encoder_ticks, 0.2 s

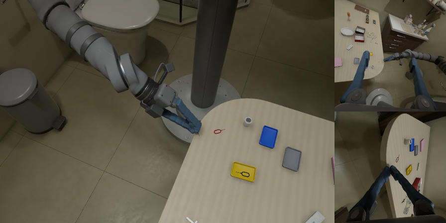R joints 42 62 -69 106 -97 33 -136, 518 -180 15, 36 68 -64, 30 56 77, 0. L joints 72 49 -44 141 -129 82 30, 432 38 404, 50 -71 -50, -68 -67 28, 124. Camera 834 -275 662, -50 3 -86, 12 99 -3
2523,2752,1261,3258,950,2429,498,0,2865,2603,1551,3657,579,2979,2390,124

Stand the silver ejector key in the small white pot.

2571,2736,1259,3291,857,2474,646,0,2866,2603,1551,3657,579,2979,2390,124
